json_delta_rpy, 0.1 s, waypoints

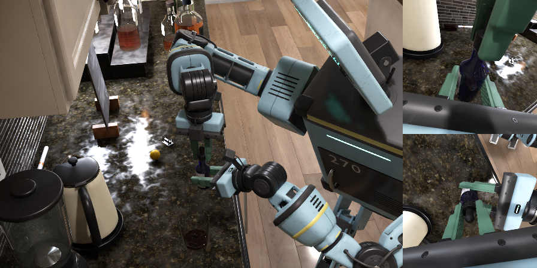R 391 -309 211, 0 -1 -100, -45 89 -1, 22. L 394 -319 139, 18 -94 -30, -98 -18 0, 35. Camera 1148 447 1039, -58 -57 -58, -67 74 -7

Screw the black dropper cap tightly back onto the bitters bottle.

{"right": {"position": {"x": 0.0, "y": 0.0, "z": 1.0}, "rotation": {"roll": 0.1, "pitch": 0.1, "yaw": -0.4}, "grip": 0.12}, "left": {"position": {"x": 0.5, "y": -0.2, "z": 0.3}, "rotation": {"roll": 0.3, "pitch": -0.6, "yaw": 0.0}, "grip": 0.27}}
